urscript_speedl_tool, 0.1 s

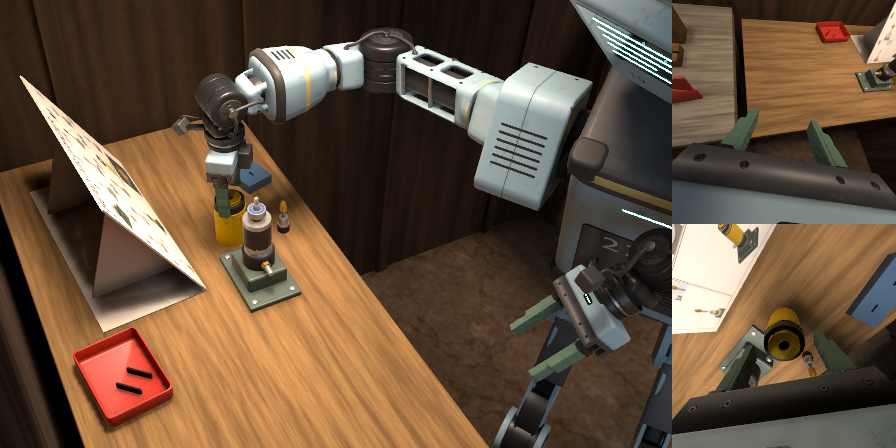R -158 971 1113, 1 100 0, 12 0 99, 79. L 298 852 678, -70 70 -12, -16 1 99, 68. Base. Camera 1078, 3 68 73, 100 -4 0

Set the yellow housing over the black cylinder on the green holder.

speedl(in_tool([0.003, -0.005, 0.086, 0.00, 0.00, 0.00]), a=5) # right
rq_move(72) # right
speedl(in_tool([0.000, 0.000, 0.000, 0.00, 0.00, 0.00]), a=5) # left
rq_move(97) # left
set_base([0.000, 0.000, 0.00])
